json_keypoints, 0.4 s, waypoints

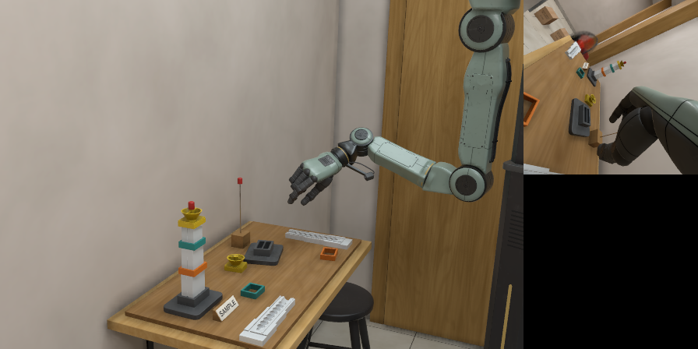R 477 264 160, 46 33 -82, -14 94 30, 31, tips 19 22 149, 19 91 150, 8 52 90, -13 48 80. Camera -685 1492 702, 71 -65 -27, -68 -74 1
{"arm": {"points": [421.2, 224.4, 258.3, 480.5, 240.2, 152.1, 473.2, 288.2, 167.3], "thumb": [19.3, 21.6, 148.7], "index": [19.2, 90.8, 150.1], "middle": [8.1, 52.4, 89.6], "ring": [-13.3, 48.2, 79.7]}}

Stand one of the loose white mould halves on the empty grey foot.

{"arm": {"points": [447.6, 183.6, 194.1, 517.1, 186.6, 93.1, 498.1, 233.8, 94.3], "thumb": [19.2, 21.9, 148.7], "index": [19.1, 91.0, 150.1], "middle": [7.8, 52.5, 90.3], "ring": [-13.3, 48.2, 79.1]}}
